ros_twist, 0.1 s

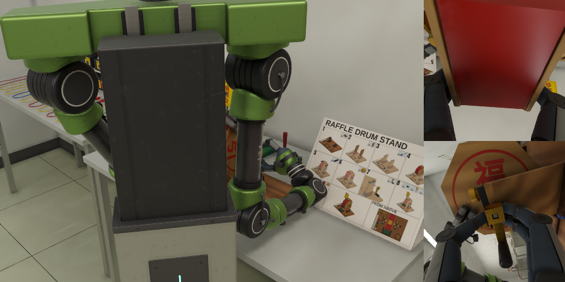R 453 -309 174, 80 60 -4, -13 10 -99, 17, tips 0 -16 142, 12 18 146, -12 18 147. L 542 -229 243, 39 -55 -74, 81 59 -1, 79, tips 0 48 144, 12 -48 147, -12 -47 146. Base. Camera -967 11 905, 90 -10 -43, -13 -99 -3

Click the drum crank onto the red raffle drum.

right_twist: {linear: {x: -0.006, y: -0.005, z: -0.002}, angular: {x: 0.00, y: 0.00, z: 0.00}}
right_gripper: {position: 0.002}
right_thumb: {thumb_x: 0.000, thumb_y: 0.000, thumb_z: 0.000}
right_index: {index_x: 0.000, index_y: 0.000, index_z: 0.000}
right_middle: {middle_x: 0.000, middle_y: 0.000, middle_z: 0.000}
left_twist: {linear: {x: 0.000, y: 0.000, z: 0.000}, angular: {x: 0.00, y: 0.00, z: 0.00}}
left_gripper: {position: 0.064}
left_thumb: {thumb_x: 0.000, thumb_y: 0.011, thumb_z: 0.010}
left_index: {index_x: 0.000, index_y: 0.015, index_z: -0.008}
left_middle: {middle_x: 0.000, middle_y: 0.000, middle_z: 0.000}
cmd_vel: {linear: {x: 0.000, y: 0.000}, angular: {z: 0.00}}
